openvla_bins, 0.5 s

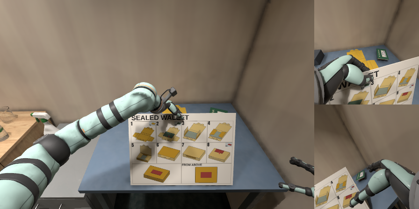R 354 182 396, -62 -21 75, 75 -44 49, 81, tips 13 -10 103, 18 89 104, 3 90 105. L 94 49 582, 72 65 25, -1 36 -93, 0, tips 14 -34 104, 18 -44 106, 6 -43 104. Base. Head 12 31. Camera 1418, -2 -81 -59

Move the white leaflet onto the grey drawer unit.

128 128 128 128 128 128 255 128 128 128 128 128 128 128 128 128 127 129 117 128 128 128 0 128 128 128 127 129 128 128 128 128 128 128 128 128 128
